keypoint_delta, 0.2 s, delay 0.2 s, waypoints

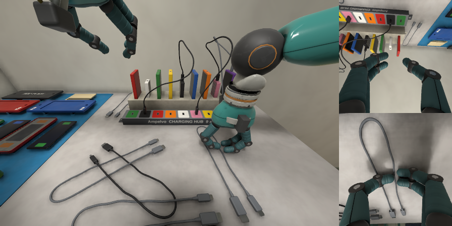R 142 258 216, -1 100 0, 100 1 -2, 5, tips 0 -11 129, 12 11 131, -12 10 131. L -115 15 277, 0 70 71, -100 0 -1, 31, tips 0 24 145, 12 -23 147, -12 -24 147. Base. Head 0 33. Camera 260, 0 54 84, 100 0 0

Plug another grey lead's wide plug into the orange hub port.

R499506500507500500498500500t500500500i500500500m500500501 L501499500495501500504501500t500500500i500500499m500500499 B500500500 E500500
